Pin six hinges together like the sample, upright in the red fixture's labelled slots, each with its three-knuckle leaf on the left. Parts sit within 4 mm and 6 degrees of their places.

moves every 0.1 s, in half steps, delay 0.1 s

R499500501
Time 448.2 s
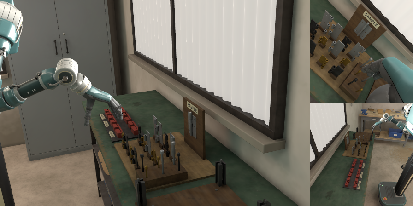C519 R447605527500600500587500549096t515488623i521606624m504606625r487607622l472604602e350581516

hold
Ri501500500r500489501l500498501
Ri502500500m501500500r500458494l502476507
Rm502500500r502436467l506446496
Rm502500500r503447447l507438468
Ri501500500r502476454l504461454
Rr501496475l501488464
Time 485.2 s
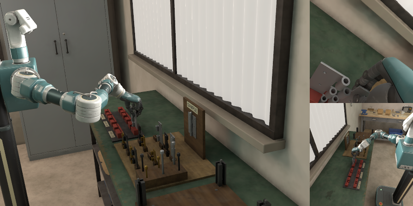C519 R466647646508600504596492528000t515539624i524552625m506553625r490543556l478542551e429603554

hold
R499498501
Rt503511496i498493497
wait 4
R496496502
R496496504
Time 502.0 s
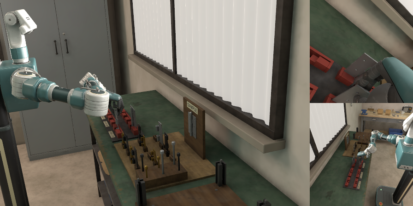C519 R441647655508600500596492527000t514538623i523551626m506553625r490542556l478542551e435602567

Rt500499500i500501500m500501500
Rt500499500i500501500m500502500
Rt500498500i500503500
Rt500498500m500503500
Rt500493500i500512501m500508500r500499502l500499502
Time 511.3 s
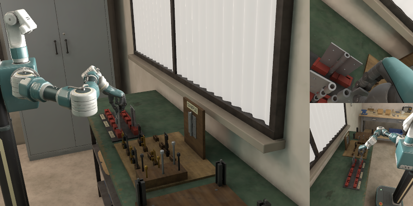C519 R446637637502600499597498526000t515539624i524551626m506553625r490543556l478542551e427594548

hold
hold
hold
R497500503500502497500
R496502507
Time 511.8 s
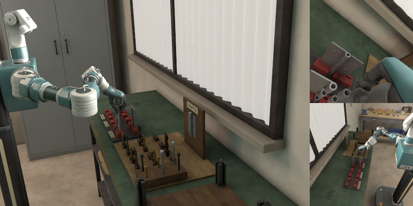C519 R446638637502600499597498526000t515539624i523551626m507553625r490543556l478542551e427594548

R492502512500504494500
R492502512500504494500
R495502509
R499502501
R500506500
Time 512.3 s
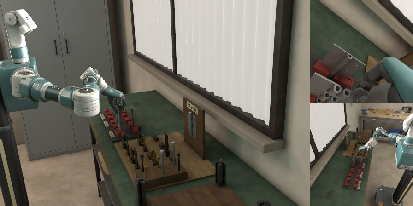C519 R446639639506600499597495523000t515539624i523551626m507553625r490543556l478542551e429595551

R501508501
R500510503
R497508503
R497498500
hold
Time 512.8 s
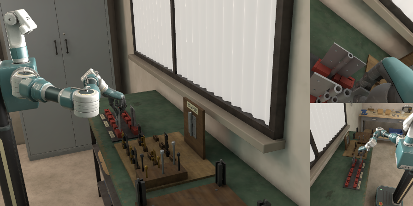C519 R446640639506600499597494523000t514539624i523551626m507553625r490543556l478542551e429596551

R499498501i498491497m499493497
hold
hold
hold
R496492502
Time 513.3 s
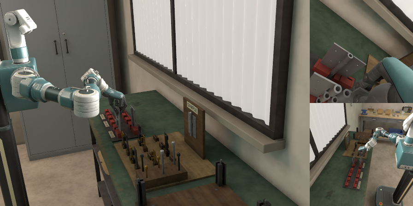C519 R446640639506600499597495523000t514539624i523551626m506553626r490543556l478542551e429596551

R496484502
hold
hold
hold
R496498502501500499500
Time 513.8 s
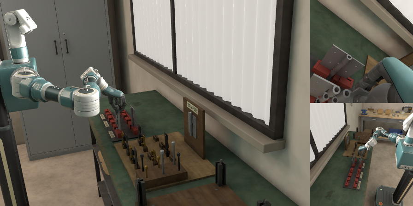C519 R446638639506600499597495523000t514539624i523551626m506553626r490543556l478542551e429595551

R496498502504502498500
R494500500506504497500
R496500499506504497500
R497502500
R499506501
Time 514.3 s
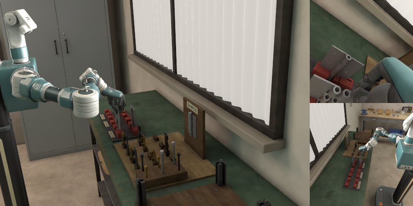C519 R446638639507600503597492521000t514539624i523551626m506553626r490543556l478542551e428596550

R500508503
R500510503
R499510501
R496510502
R497510500t504516494m500493496
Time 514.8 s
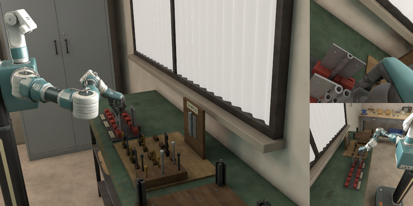C519 R446641639507600503597492521000t514539624i523551626m506553626r490543556l478542551e428598550

R497510500
R497510500
R496510502
R497510503
R499510501
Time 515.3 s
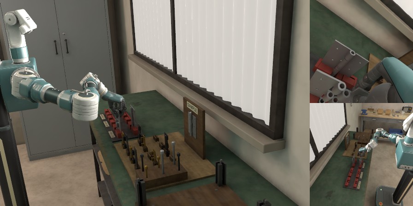C519 R446644639507600503597492521000t515539624i523551626m507553625r490543556l478542551e428600550

R499510501
R497510500
R497510500
R497506500
hold
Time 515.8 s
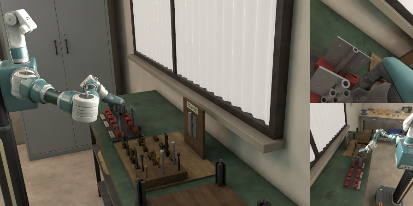C519 R446647639508600503597492521000t515539624i523551626m507553625r490543556l478542551e427601549

R497498503
hold
hold
hold
hold
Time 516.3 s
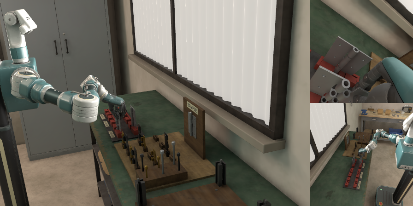C519 R446647639507600503597492521000t515539624i523551626m507553625r490543556l478542551e427601550

hold
R499498501
R500496500501500501500
R499496501503500503500
R496496507
R492498512
R492498514501500499500
R493498513
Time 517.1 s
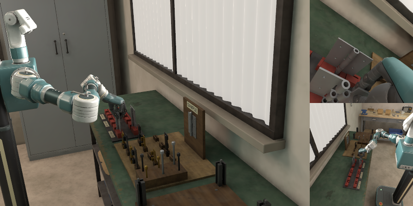C519 R446646640506600504598493521000t515539624i523551626m507553625r490543556l478542551e428601550

R493498513
R493498513t504516494i498493497
hold
R496498504
hold
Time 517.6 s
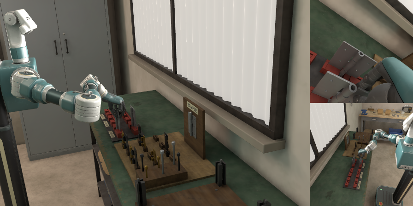C519 R445647643507600505598493521000t515538624i523550626m507553625r490543556l478542551e429602553

hold
hold
R497498503501500501500
R499498504
R500498503501500501500
hold
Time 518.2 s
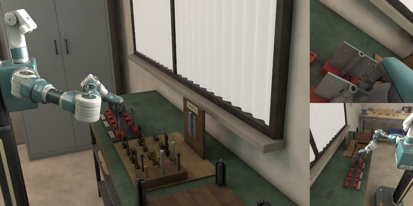C519 R445647643506600505598493521000t515538624i523550625m507553625r490543556l478542551e429602553

Rt505517494i499495498
hold
R497500503t504515495
Rt502507498i500498500m499497499
Rt500499500i500501500m500501500
hold
R497500500t500499500i500502501m500502500
Rt500499500i501506502m500503500
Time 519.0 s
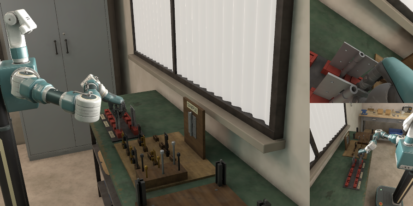C519 R445647644505600506598494521001t514535625i523550625m507553625r490543556l478542551e429602553

Rt500497499i500507501m500504500
Rt501492499i500514499m500508500r500498504l501498502
Rt501495500i500509500r500499504l501498505
Rt501498500i500507498r500498507l500499504
Rt500501500l500499503
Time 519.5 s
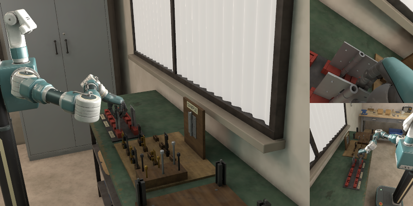C519 R445647643505600506598494521017t515529624i523562626m507562625r490541559l479540554e429602553

Ri500501499r500500503l500500502
Rr500500502
Rr500500502l500500502
hold
R497482503r500500502l500500502
R496460502
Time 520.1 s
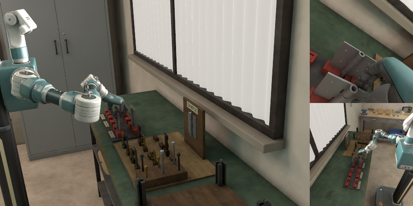C519 R445647643505600506598494521017t515531624i523563625m507562625r490541565l478539558e429602553

R499444499
R503442494
R519452480499498501500
R537470458e473474444
R554490436497494503500e455478422
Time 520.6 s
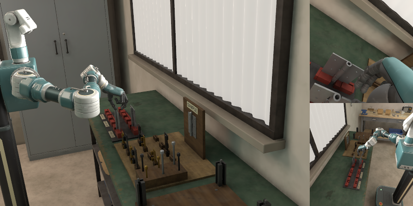C519 R447634641505600505597494522017t515531624i523563625m507563625r490541566l478540559e429597551

R567502423496490504500
R572508417493486504500
R573512415493486504500
R567516423494490503500
R557522433
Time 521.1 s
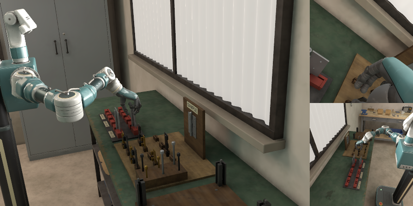C519 R467636618500600501595500532017t515531624i523563625m507563625r490541566l478540559e415593532

R539526455499498501500
R520530475
R507522493
hold
R497500500
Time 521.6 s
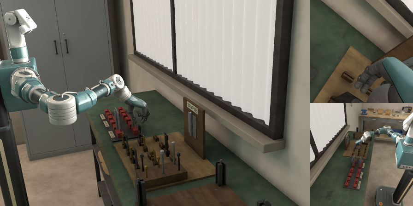C519 R473642611499600500594501533017t515531624i523563625m507563625r490541566l478540559e412594529

hold
hold
R497514503
R497536503
R496548502
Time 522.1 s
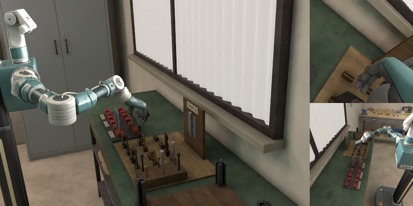C519 R473644611500600500594500533017t515531624i523563625m507563625r490541566l478540559e412594529

R496542502500500497500
R497526503
hold
R499500501500500500500
Rm500499500
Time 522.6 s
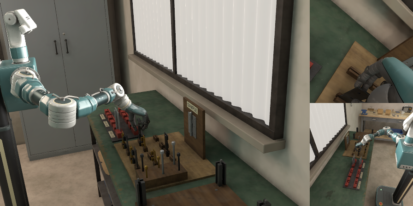C519 R473652612500600500594500533017t515531624i523563625m507563625r490541566l478540559e411597529

Rt500504500i501496500m500495500
hold
Rt500504500i500496500m500495500
R497500500t500504500i500495500m500495500
Rt500504500i500495500m500495500
Rt500504500i500495500m500495500
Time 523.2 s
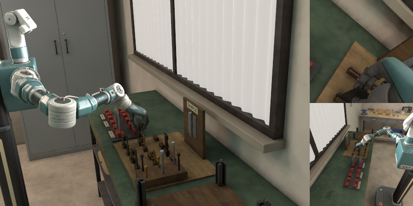C519 R473652611500600500594500533006t515536624i524557625m507556625r490541566l478540559e411597529

Rt500504500i500495500m499496500
Ri500495500m499500500
Rt500504498i499498499m499497498r500500499
Rt501510496i498497498m500495497r500500497l501500498
Rt501514494i498495497m500492496
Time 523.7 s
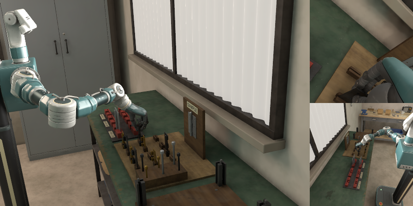C519 R473652611500600500594500533000t515538625i524553626m506553626r490541566l478540559e411597529

Rr500500497l501501497
Rt501513496i499494498r500500497
Rt501512496l500500498
Rr500500497l500500498
Rr500500497l500500498
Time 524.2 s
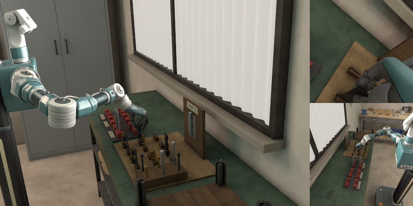C519 R473652611500600500594500533000t515539624i524553625m507553625r490541561l479540556e411597529

hold
R499484501r500501497l500501498
R499464501e501482499
R497454503
R496458502r499501499l500501498
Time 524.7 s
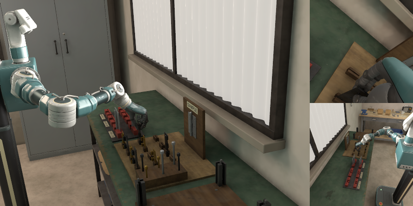C519 R473648611500600500594500533000t515539624i524553625m507553625r490541557l478541552e412594529

R496472502
hold
R499496501
hold
hold
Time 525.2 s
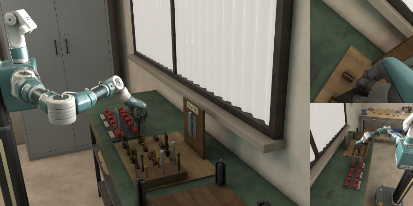C519 R473643611500600500594500533000t515539624i524553625m507553625r490542557l478542551e412594529

R495482509
R492460520
R485438543
R480428563
R474422577
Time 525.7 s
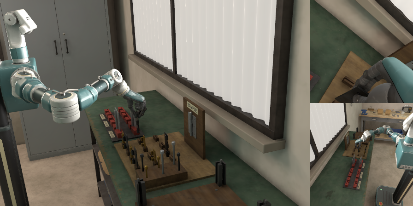C519 R471635617500600500594499533000t515539624i524553625m507553625r490542557l478542551e414592531

R475424580
R476432573
R480444563e539474552
R480464560499500499500e533480550
R478482567e533488555
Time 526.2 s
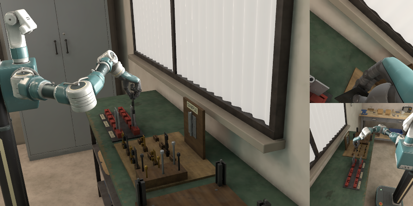C519 R466618635500600500594500533000t515539624i524553625m507553625r490542557l478542551e426588545

R473494582e536492569
R470498597501500499500
R464498609500500497500
R466498610
R466498605
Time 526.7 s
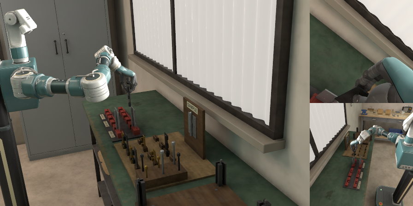C519 R458617661502600499594499533000t515539624i524553625m507553625r490542557l478542551e437585572

R469502594501500499500e516492589
R472518586
R475540580500500497500
R473562579
R475570580
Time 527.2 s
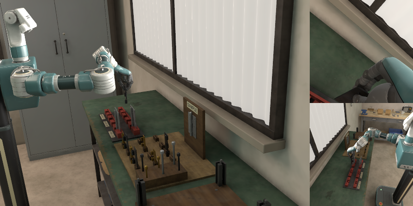C519 R451625684502600499594498533000t515539624i524553625m507553625r490542557l478542551e440587594

R476572573e494536568
R480566560e492532555
R484554540e493528537
R491540524e495520520
R495528512
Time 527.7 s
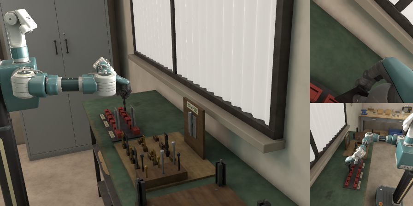C519 R447640697502600499594498533000t515539624i524553625m507553625r490542557l478542551e438595607

R497514503
R497506500
R497504500
R497504500
hold
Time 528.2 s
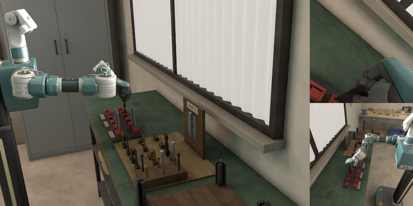C519 R447643697503600500594498533000t515539624i524553625m507552625r490542557l478542551e438596607

hold
hold
R499500501
R499500501500498497500
R497502500500496494500
R497502500
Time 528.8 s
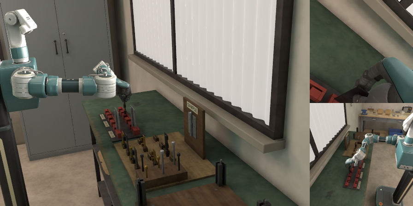C519 R447644697504600500594497534000t515539624i524553625m507552625r490542557l478542551e438596607

R499504499
R500506500
R501508499
R501510499
R500510500
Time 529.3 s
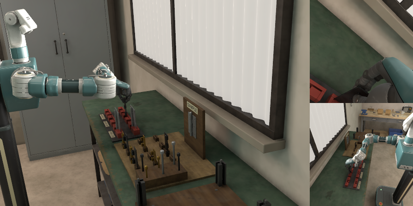C519 R448645697505600500594496534000t515539624i524553625m507552625r490542557l478542551e438597606

R497510503
R496510504
R496510502
R497510500
R497510500
